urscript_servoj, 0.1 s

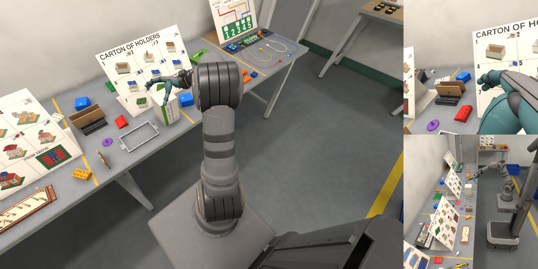R joints 32 25 -5 102 74 74 -53, 497 -75 1007, 0 86 -50, 100 0 0, 81, tips 13 -24 95, 18 103 95, 3 103 97. Torso joints 506. Base. Head -40 55. Camera -4 111 1467, 44 -37 -82, -64 -77 0
servoj([0.5671, 0.4381, -0.0788, 1.7738, 1.3000, 1.2872, -0.9187])
rq_move(0)
set_thumb([0.013, -0.024, 0.095])
set_index([0.018, 0.103, 0.095])
set_middle([0.003, 0.103, 0.097])
set_torso([0.506])
set_base([0.000, 0.000, 0.0000])
set_head([-0.6979, 0.9584])

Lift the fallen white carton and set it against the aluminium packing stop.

servoj([0.5665, 0.4372, -0.0786, 1.7749, 1.3002, 1.2864, -0.9189])
set_base([0.017, -0.052, 0.0000])
